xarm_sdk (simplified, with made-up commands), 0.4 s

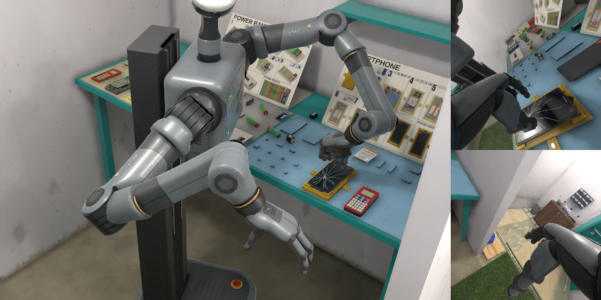R 353 -494 254, 0 0 -100, 100 0 0, 96, tips 17 -13 122, 29 106 123, 6 107 125, -18 107 121. L 441 116 78, -1 1 -100, 93 -37 -1, 28, tips 17 -16 124, 26 -77 125, 6 -44 75, -13 -40 66. Base. Camera 424 -1248 1026, -20 80 -57, 97 25 2
right.set_servo_cartesian([353.4, -493.5, 254.2, -179.8, 0.2, 89.9])
right.set_gripper_position(850)
right.move_thumb(16.8, -12.7, 121.9)
right.move_index(29.1, 106.0, 123.5)
right.move_middle(5.6, 107.0, 124.6)
right.move_ring(-18.0, 106.8, 121.1)
left.set_servo_cartesian([441.0, 116.1, 77.6, -179.2, 0.0, 68.1])
left.set_gripper_position(246)
left.move_thumb(16.8, -16.1, 123.5)
left.move_index(26.3, -77.0, 125.1)
left.move_middle(5.6, -43.6, 75.1)
left.move_ring(-13.1, -39.9, 66.4)
base.move(0.0, 0.0, 0.0)

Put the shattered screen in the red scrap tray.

right.set_servo_cartesian([352.9, -493.5, 254.5, -179.7, 0.2, 89.9])
left.set_servo_cartesian([441.9, 113.2, 51.4, -179.6, 0.2, 72.1])
left.set_gripper_position(302)
left.move_thumb(17.0, -11.3, 123.3)
left.move_index(26.2, -80.4, 124.7)
left.move_middle(5.6, -43.7, 75.5)
left.move_ring(-13.1, -40.0, 67.2)
base.move(-0.1, 0.0, 0.0)
